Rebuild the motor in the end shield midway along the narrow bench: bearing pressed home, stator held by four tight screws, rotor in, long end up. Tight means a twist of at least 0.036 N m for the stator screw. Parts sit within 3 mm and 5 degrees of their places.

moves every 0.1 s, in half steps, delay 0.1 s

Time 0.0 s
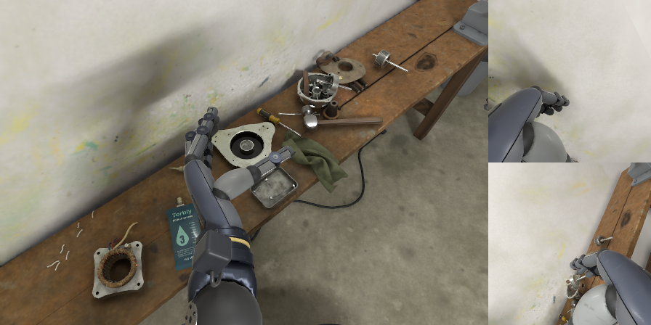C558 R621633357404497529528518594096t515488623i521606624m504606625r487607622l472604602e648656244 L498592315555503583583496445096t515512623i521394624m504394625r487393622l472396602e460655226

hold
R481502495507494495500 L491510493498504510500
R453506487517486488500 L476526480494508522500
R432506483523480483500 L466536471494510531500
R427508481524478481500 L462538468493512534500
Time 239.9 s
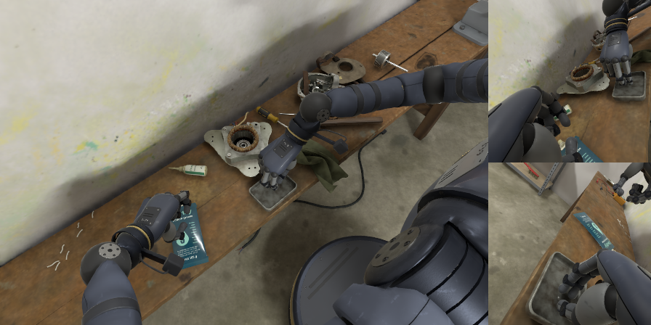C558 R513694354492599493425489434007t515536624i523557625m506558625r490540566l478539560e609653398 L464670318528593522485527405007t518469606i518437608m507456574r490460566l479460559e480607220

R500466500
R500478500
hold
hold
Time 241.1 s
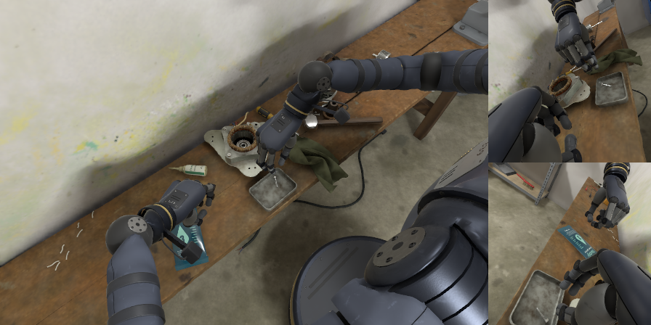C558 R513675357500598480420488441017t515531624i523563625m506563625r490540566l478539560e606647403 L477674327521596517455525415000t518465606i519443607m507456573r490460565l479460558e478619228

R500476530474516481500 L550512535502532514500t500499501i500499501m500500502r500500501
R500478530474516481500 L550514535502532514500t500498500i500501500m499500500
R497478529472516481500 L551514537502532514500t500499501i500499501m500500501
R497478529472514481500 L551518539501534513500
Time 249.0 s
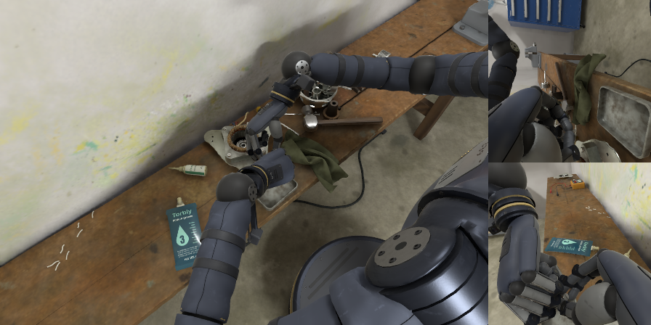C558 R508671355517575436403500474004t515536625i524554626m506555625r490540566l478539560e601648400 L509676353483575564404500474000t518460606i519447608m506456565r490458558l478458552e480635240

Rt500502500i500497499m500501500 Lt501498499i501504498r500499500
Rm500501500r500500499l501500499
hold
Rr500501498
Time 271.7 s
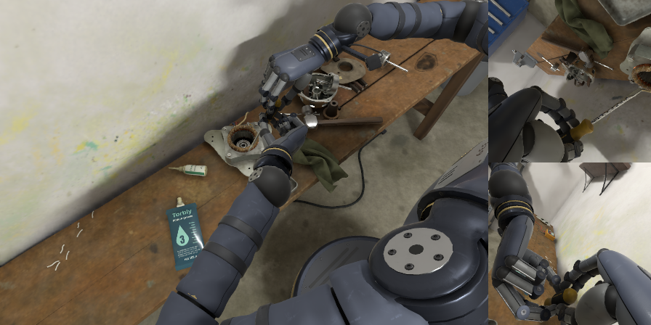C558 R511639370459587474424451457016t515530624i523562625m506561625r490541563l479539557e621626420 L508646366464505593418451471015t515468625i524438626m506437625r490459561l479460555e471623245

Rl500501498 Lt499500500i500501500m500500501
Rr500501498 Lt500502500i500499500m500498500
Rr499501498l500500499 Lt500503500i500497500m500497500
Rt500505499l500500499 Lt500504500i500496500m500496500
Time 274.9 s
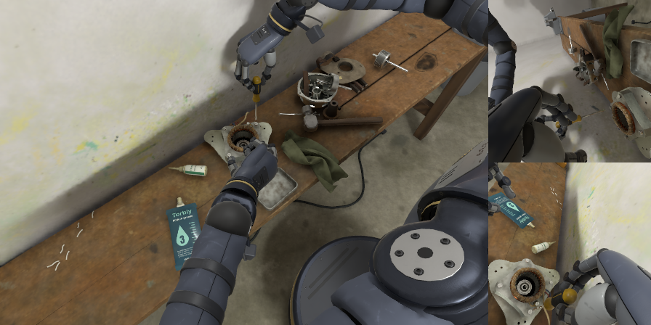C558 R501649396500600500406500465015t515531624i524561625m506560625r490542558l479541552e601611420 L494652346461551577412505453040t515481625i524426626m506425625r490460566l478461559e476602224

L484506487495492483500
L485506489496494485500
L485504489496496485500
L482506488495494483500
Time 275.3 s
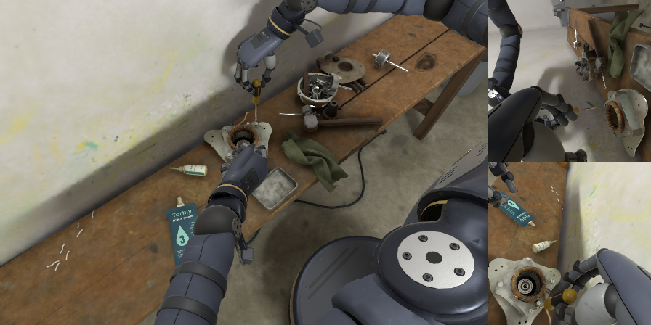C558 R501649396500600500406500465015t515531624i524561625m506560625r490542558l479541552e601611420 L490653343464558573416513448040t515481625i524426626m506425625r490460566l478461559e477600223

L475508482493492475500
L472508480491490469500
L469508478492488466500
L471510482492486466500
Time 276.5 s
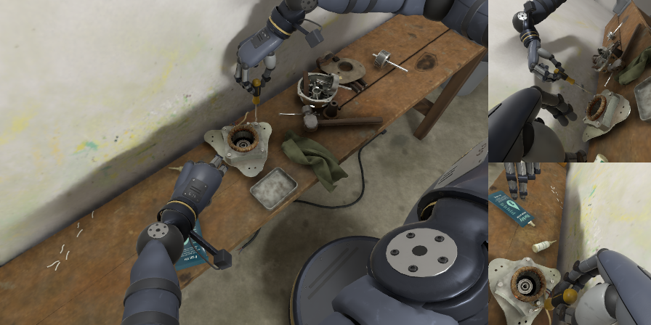C558 R501649396500600500406500465015t514531624i524561625m506560625r490542558l479541552e601611420 L476661336500585553456548424040t515481625i524426626m506425625r490460566l478461559e477601222

L483514507490488467500
L482514508490486467500
Rt501507498 L482516508490486467500
L483516505490488467500
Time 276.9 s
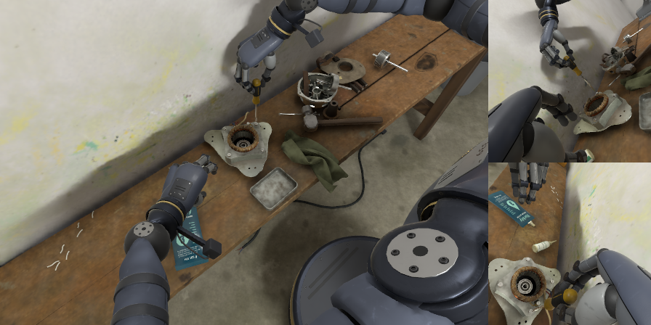C558 R501649396500600500406500465015t514531624i524561625m506560625r490542558l479541552e601611420 L473665337516586548476551417040t515481625i524426626m506425625r490460566l478461559e475605225

L483516507492488466500
L483516507490488467500e496522515
L483516507491488469500e497526514
L486514504493490475500e499522509
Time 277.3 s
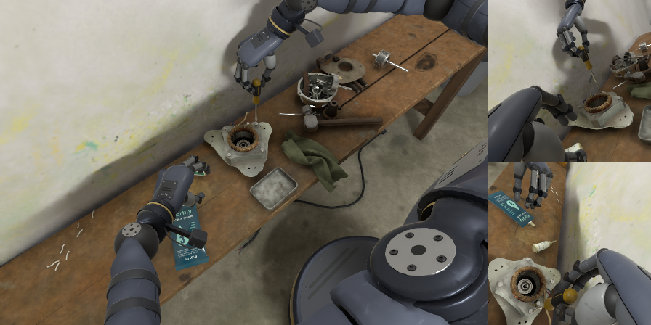C558 R501649396500600500406500465015t514531624i524561625m506560625r490542558l479541552e601611420 L470668339533583544496548413040t515481625i524426626m506425625r490460566l478461559e474609229

L494506502496494486500
hold
L500498500
hold
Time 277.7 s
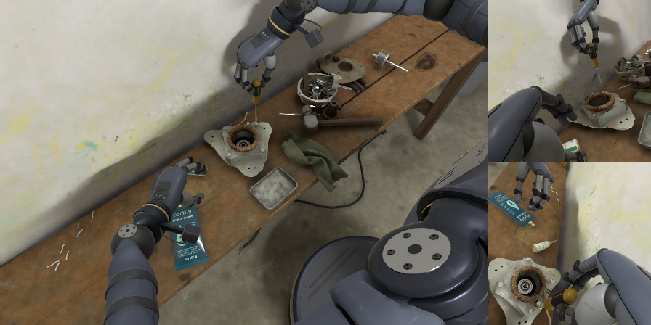C558 R501649396500600500406500465015t514531624i524561625m506560625r490542558l479541552e601611420 L469669339537582544501547412040t515481625i524426626m506425625r490460566l478461559e474611229

R502502499503502501500
R506508493506504504500
R509510490507504506500
hold
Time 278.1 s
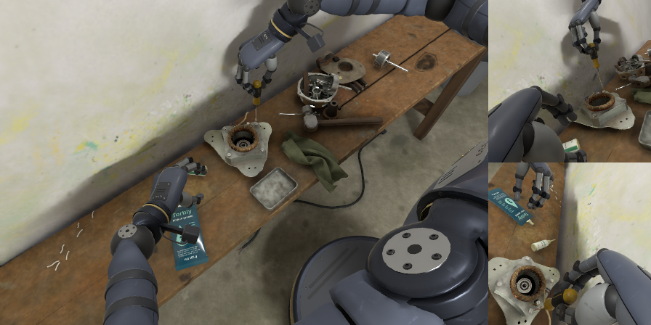C558 R502651395497600503405499467015t514531624i524561625m506560625r490542558l479541552e602612420 L469669339537582544501547412040t515481625i524426626m506425625r490460566l478461559e474611229

hold
Rt502507499
hold
hold
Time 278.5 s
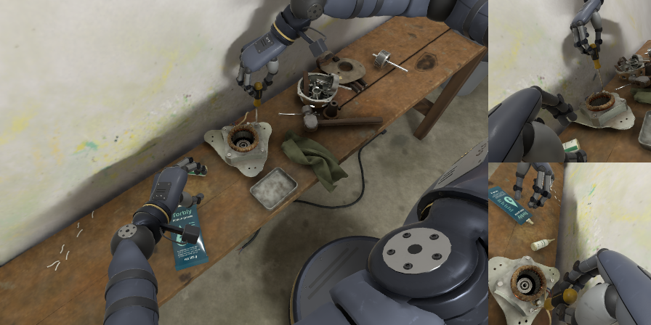C558 R502651395497600504405498468015t515531624i524561625m506560625r490542558l479541552e603612420 L469669339537582544501547412040t515481625i524426626m506425625r490460566l478461559e474611229

R499502498
R499504498
Rt500505499m501497500e501492502
Rr500500501l500500501
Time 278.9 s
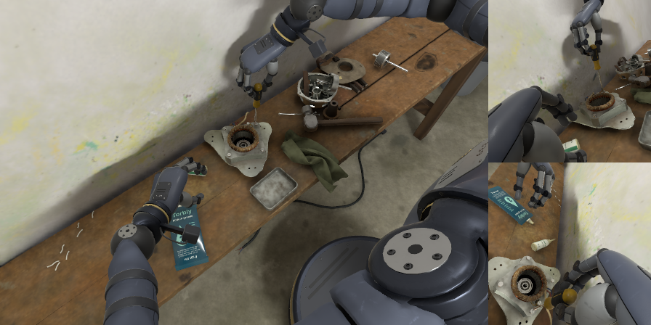C558 R502652394497600503405498467015t515531625i524561625m506560625r490542558l479541552e602611420 L469669339537582544501547412040t515481625i524426626m506425625r490460566l478461559e474610229

Ri499498499
hold
R500500504500494500500
R498500510502484499500
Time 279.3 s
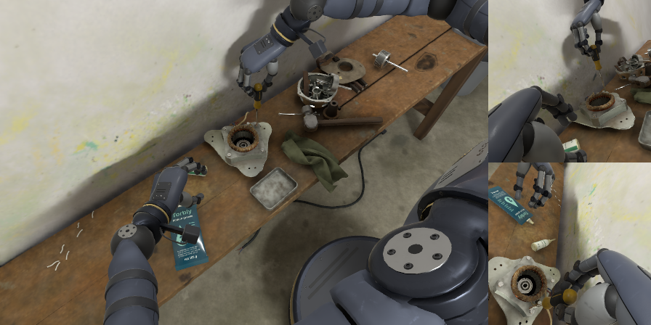C558 R502652395497600504406498466015t515530625i523561625m507560626r490542559l478541553e603611421 L469669339537582544501547412040t515481625i524426626m506425625r490460566l478461559e474610229

R498500512502480499500m499497498
Rt500506498m499496498
hold
hold
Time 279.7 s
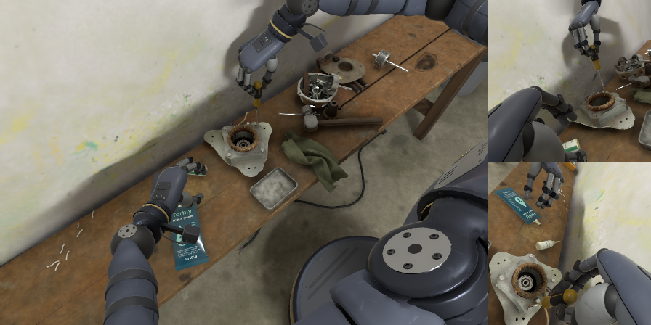C558 R502652396497600504409499458015t515530624i523561625m506560625r490542559l478541553e602611420 L469669339537582544501547412040t515481625i524426626m506425625r490460566l478461559e474610229

hold
R497500503
R495500509t500507499
hold
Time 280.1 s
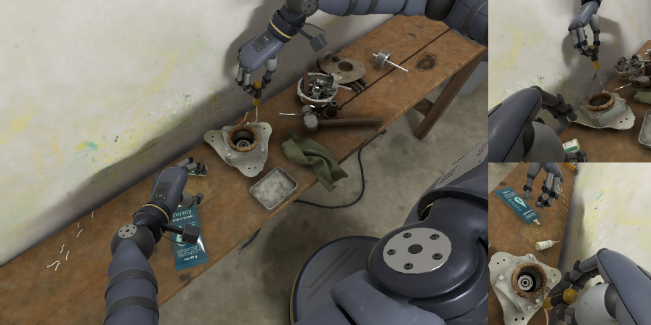C558 R501652397497600504409499458015t515530624i523561625m506560625r490542559l478541553e601611420 L469669339537582544501547412040t515481625i524426626m506425625r490460566l478461559e474610229

hold
Rt500507498i500497500m500496498r500500499
R500500500l500500499
hold
R499500498m500495498
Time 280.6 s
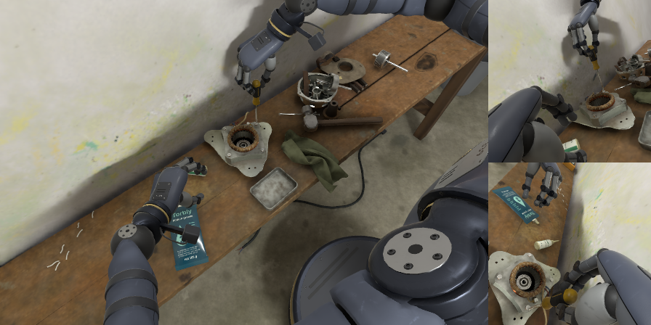C558 R501652397497600504409499458015t515531624i524561625m506560625r490542558l478541552e601611420 L469669339537582544501547412040t515481625i524426626m506425625r490460566l478461559e474610229

R498498494
hold
hold
hold
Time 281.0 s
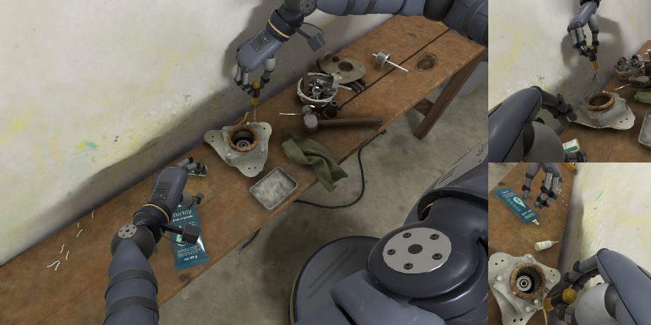C558 R501651397497600504409499458015t515531624i524561626m506560625r490542558l478541552e601611420 L469669339537582544501547412040t515481625i524426626m506425625r490460566l478461559e474610229

R503498497499506503500
R508496492499510503500
R509498490499512503500
R508498492499512503500
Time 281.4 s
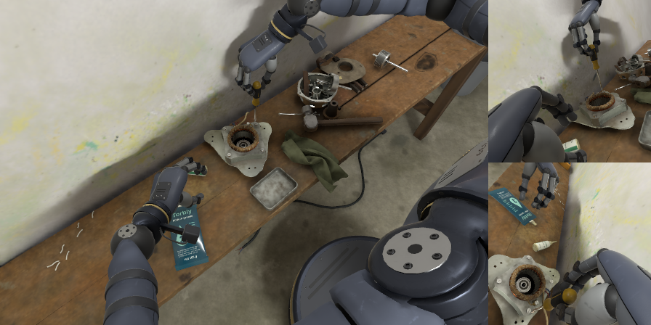C558 R502651395496600504407497463015t515531624i524561626m506560625r490542558l478541552e603611420 L469669339537582544501547412040t515481625i524426626m506425625r490460566l478461559e474610229

R505500496
hold
hold
hold
R501500497
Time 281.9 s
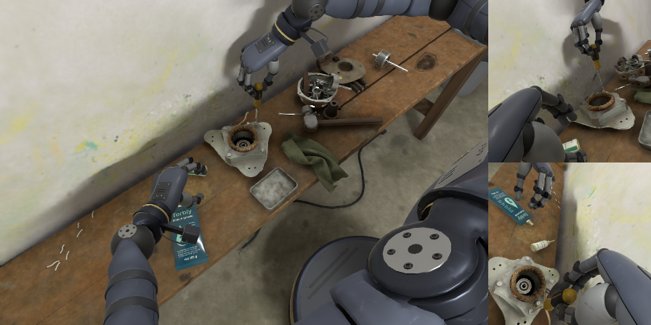C558 R502651395495600503406497466015t515531624i524561626m506560625r490542558l478541552e604611421 L469669339537582544501547412040t515481625i524426626m506425625r490460566l478461559e474610229

hold
hold
hold
R501500502
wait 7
R499500498
hold
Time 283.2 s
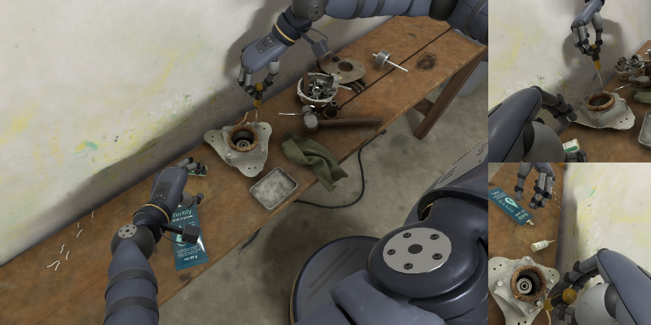C558 R502651395495600503406497466015t515531624i524561626m506560625r490542558l478541552e604612421 L469669339537582544501547412040t515481625i524426626m506425625r490460566l478461559e474610229

hold
hold
R502502499
R502504499
hold
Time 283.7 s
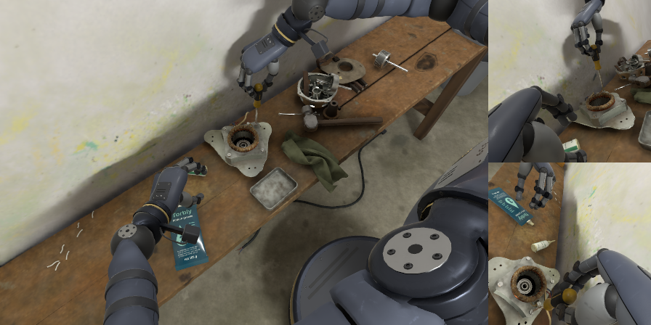C558 R502652394495600503406496466015t515531624i524561625m506560625r490542558l478541552e604612421 L469669339537582544501547412040t515481625i524426626m506425625r490460566l478461559e474610229

R501502502
hold
hold
R500502500
hold
hold
R500500500
R500498500
R500496500
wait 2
